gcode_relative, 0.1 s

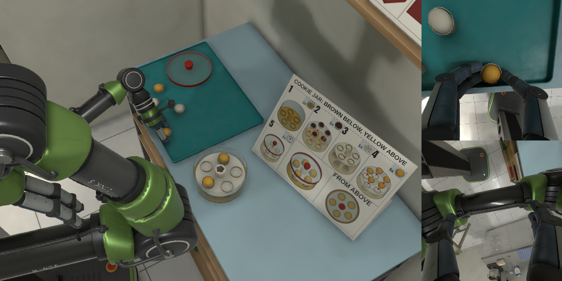R 275 -197 1496, 0 0 -100, 100 0 0, 126, tips 0 -75 146, 12 74 147, -12 74 147. L 463 363 845, 28 5 -96, 17 -99 0, 32, tips 0 25 146, 12 -24 147, -12 -24 147. Base. Camera 501 -460 2037, 8 54 -84, 99 -17 -2

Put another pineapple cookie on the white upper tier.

T2 G91 G1 X0.0 Y0.0 Z0.0 A0.0 B0.0 C0.0 S15.4
